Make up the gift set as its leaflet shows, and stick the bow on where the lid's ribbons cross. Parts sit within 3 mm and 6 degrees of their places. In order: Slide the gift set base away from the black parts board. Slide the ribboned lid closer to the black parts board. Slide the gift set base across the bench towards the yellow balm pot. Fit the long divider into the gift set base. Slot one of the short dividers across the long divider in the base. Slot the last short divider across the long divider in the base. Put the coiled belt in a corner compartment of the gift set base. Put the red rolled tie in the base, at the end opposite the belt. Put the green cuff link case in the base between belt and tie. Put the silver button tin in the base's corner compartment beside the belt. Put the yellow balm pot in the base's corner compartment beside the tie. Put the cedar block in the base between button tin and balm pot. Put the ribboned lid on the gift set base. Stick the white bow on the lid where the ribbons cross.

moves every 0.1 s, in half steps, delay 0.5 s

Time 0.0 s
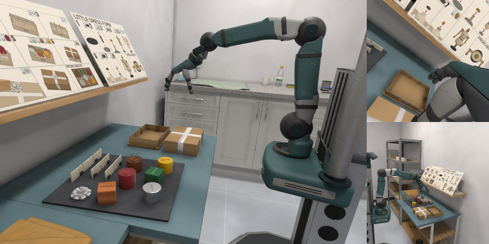C517 R496542497500600499407500537096t515488623i521606624m504606625e606479458

hold
R500496500
R500490500e500490500
R500478500e500476500
R500468500e500466500
R500460500e500462500
R500452500e500460500
R500448500e502458499
R500452500e500458500
R500458500e500458500
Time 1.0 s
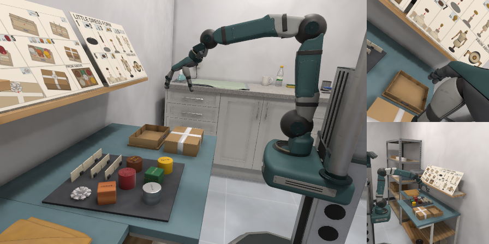C517 R496539497500600499407500537096t515488623i521606624m504606625e606477458

R500460500e500458500
R501458502e500458500
R501460502e500458500
R500460500e500458500
R500460500e500458500
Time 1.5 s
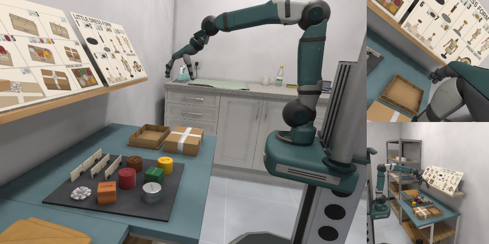C517 R496526497500600499407500537096t515488623i521606624m504606625e606466458

R500458500e500458500
R500458500e500458500
R500460500e500458500
R500458500e500458500
R500458500e500458500
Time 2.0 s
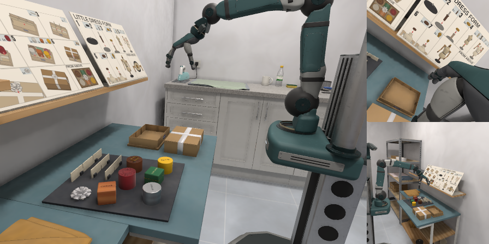C517 R496516497500600499407500537096t515488623i521606624m504606625e606455458

R500458500e500458500
R500458500e500458500
R500458500e500458500
R500460500e500458500
R500462500e500458500
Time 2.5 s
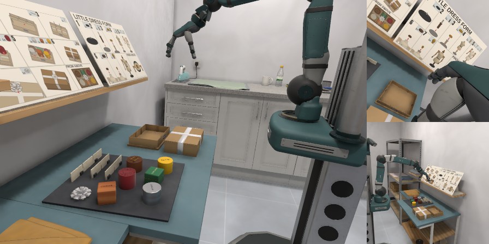C517 R496504497500600499407500537096t515488623i521606624m504606625e606444458

R500468500e498458501
R500478500e498468501
hold
hold
hold
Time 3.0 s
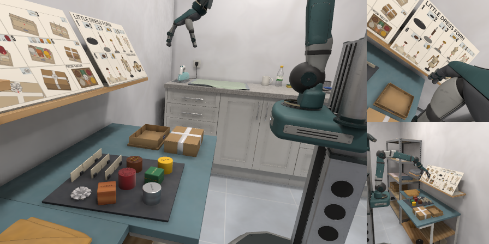C517 R496493497500600499407500537096t515488623i521606624m504606625e606432458

hold
hold
R494518505
R486542509
R479568515502498499500
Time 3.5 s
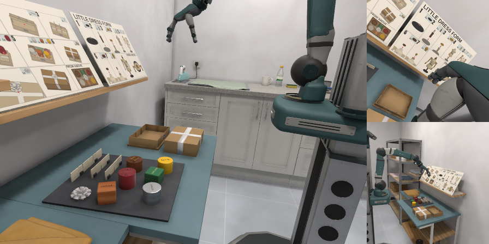C517 R496490497500600499407500537096t515488623i521606624m504606625e606426458

R473586520503496497500
R470596520504496499500
R468600521504496499500
R468600521504496499500
R470602520504494499500
R470602520504494499500
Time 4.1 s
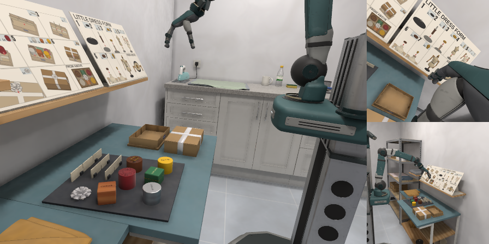C517 R493498499500600500407500537096t515488623i521606624m504606625e602427460

R468600521504494499500
R468600521506494501500
R468602521507492499500
R468600521507492499500
R468600521504494499500
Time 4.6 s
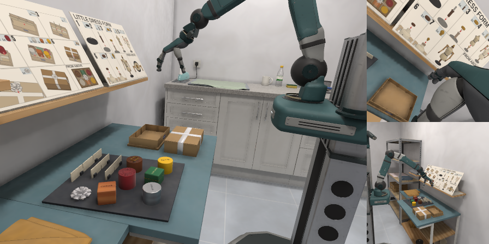C517 R485524504503600503406501533096t515488623i521606624m504606625e585431467

R468600521504494499500
R468602521506494501500
R468602521506494501500
R468600521504496499500
R470594520503496500500
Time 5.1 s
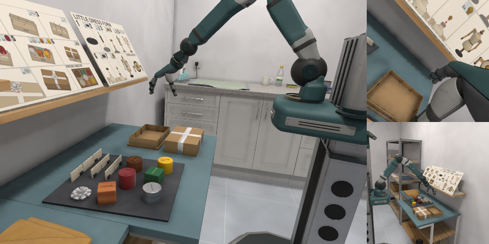C517 R477551510504600508404502527096t515488623i521606624m504606625e566442475

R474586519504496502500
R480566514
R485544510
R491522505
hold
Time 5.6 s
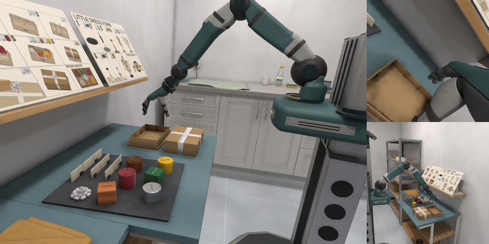C517 R469579516506599512403503522096t515488623i521606624m504606625e549460483

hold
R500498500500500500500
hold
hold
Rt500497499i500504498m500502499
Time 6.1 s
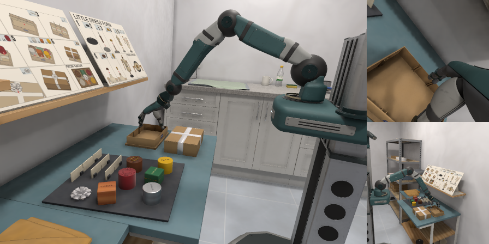C517 R464594519505599514402502521096t515488623i521606624m504606625e542473487

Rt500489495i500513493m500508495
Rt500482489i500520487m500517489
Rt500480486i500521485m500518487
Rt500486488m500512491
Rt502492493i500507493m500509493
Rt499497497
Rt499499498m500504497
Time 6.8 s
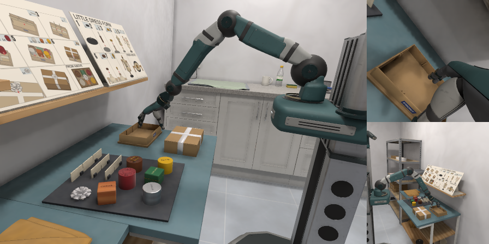C517 R464594519505599514402502521096t515484622i521608623m504609624e541473487

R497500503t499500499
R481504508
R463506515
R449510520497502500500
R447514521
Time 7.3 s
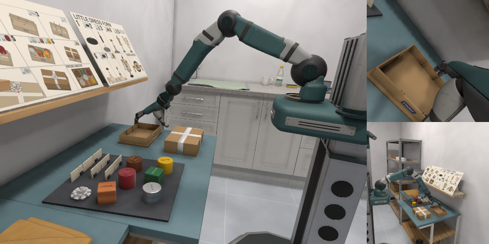C517 R464594519505599514402502521096t516464607i521629608m504629610e542473487

R459526516498502501500
R475534511
R488536505
R497532500
R500518500
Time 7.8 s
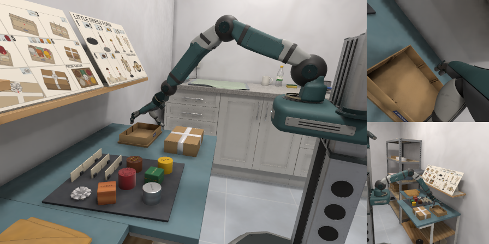C517 R457595522505599514402502522096t515464606i521630607m504631608e539479488

R500506500
hold
hold
Ri500493506m500493506
Rt500501501i500496503m500497502
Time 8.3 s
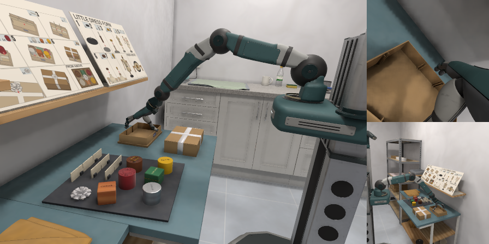C517 R450604524505599513403502522096t515464606i521630607m504631608e536490489

Rt500504503i500498501m500499500
Rt500505504i500500499
hold
hold
hold
hold
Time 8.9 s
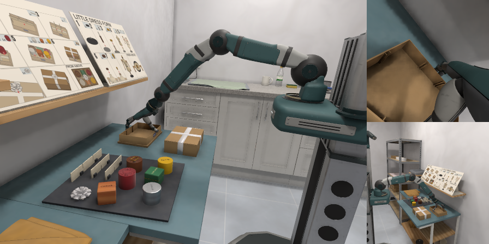C517 R450604524506599513403503522096t515463606i521625611m504627612e536491489

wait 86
R499498496500500500500
R499494493499500498500
R499494493t500504503i500499501m500498501
R501496494
R500496497500500500500i500498501
Rt500502501i500498501m500499501
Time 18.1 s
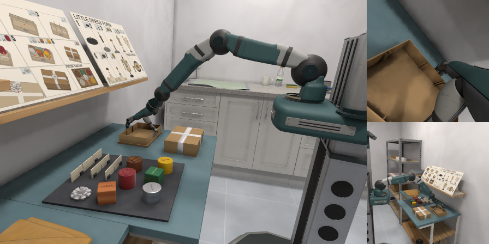C517 R451604524506599513403503523096t515465607i521625610m504628610e536490489

Rt500502501m500499501
hold
hold
R501500507i500498501
R503500519503498500500
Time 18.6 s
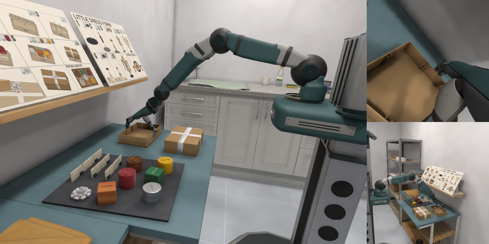C517 R451603523507599512403504522096t515469610i521624611m504627610e536489489

R505500527504498499500
R504500533506496498500t500501501i500499501
R505500537507496499500
R508502540507496499500
R507502543507496499500t500501501
R506502545507496499500m500499501
R506502545509496498500
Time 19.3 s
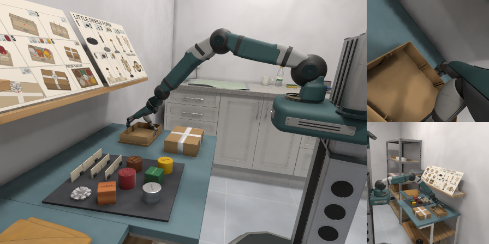C517 R451602527507599514402504522096t515470610i521624611m504626611e536490490

R507502543509496498500i500498501
R506502539507496499500
R505502537507496499500
R504502530506498501500t500502501
R504502523504498499500
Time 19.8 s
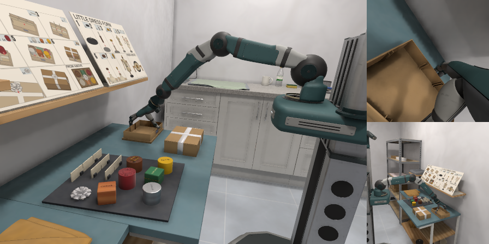C517 R453602538508598520402504518096t515470611i521624611m504626611e537492494

R503502513
hold
R500500503501500502500
hold
hold
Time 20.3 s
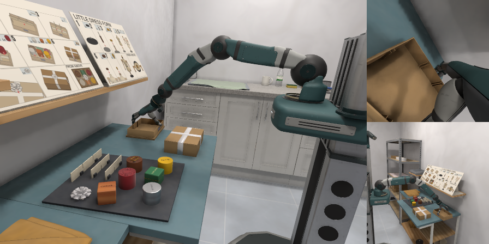C517 R454603548508596527401504516096t515470611i521624612m504625612e539495498

R499502506
R501502510503500500500
hold
hold
R500502500500500500500
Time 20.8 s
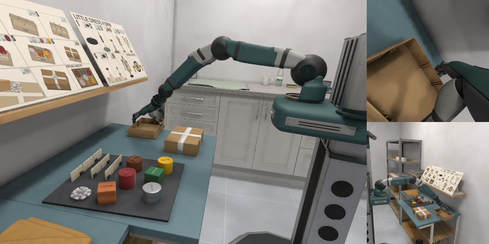C517 R454602550508596528401504515096t515470611i522624611m504625612e539496499

hold
Rt500501501
Ri500499500
Rt500499499i500501499m500501499
Rt500497497i500503497m500503497
R499500498
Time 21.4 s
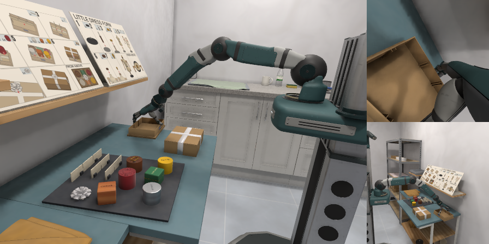C517 R455603551508595529401504515096t515470611i522624611m504625612e539496499

hold
Rt500499499i500502499m500502498
R500494500t500498499i500502499m500502499
R500486500t500498498m500502499
R503468497t500498498i499502499
R511456491t500498499
R526458478
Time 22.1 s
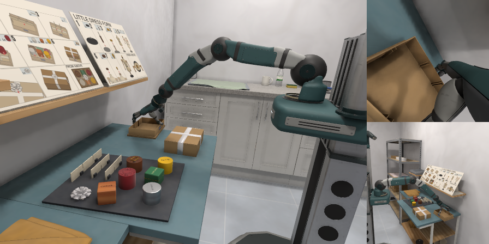C517 R455603551508595529401504515096t515467608i522627609m504628609e539497499

R543470464
R561484449497502500500
R574496438494504499500
R580502433492506499500
R581502432490508501500
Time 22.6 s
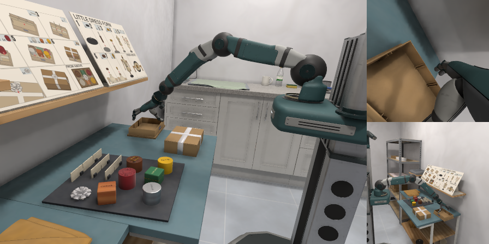C517 R456597550508595529401504515096t515465606i521630607m504630608e540491499

R583502434490508501500
R583502434490508501500
R581502432490508501500
R580502433490508501500
R577502436
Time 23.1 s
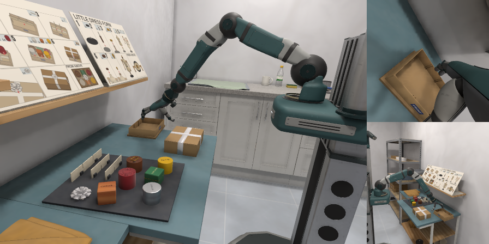C517 R472593536508596526401503517096t515464607i521630607m504630608e546472494

R572502440494502499500
R558502451
R541502465
R521502482
hold
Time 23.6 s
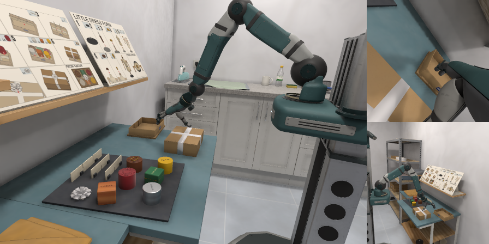C517 R494593518507598517403503524096t515464607i521630607m504630608e551460488

R500500500500500500500
hold
hold
R499516498
R499532498
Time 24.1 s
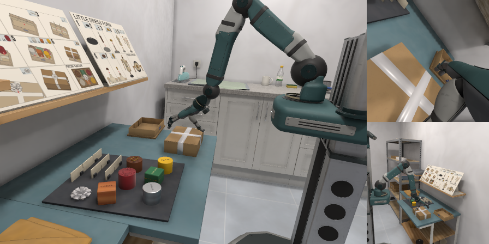C517 R507593507507599515403503524096t515464607i521630607m504630608e554455485

R498538501
R500532500
R500520500
R500508500500500500500
hold
hold
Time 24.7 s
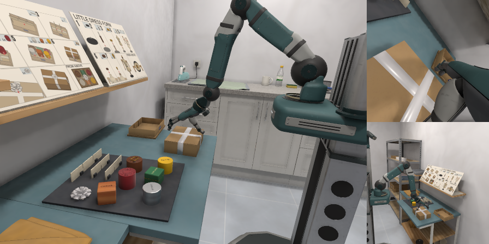C517 R507597507507599515403503524096t515464607i521630607m504630608e552458486

Ri500495504m500496504
Rt500504503i500497502m500499501
Rt499505503i500497501m500499500
Rt499505504
R499504496
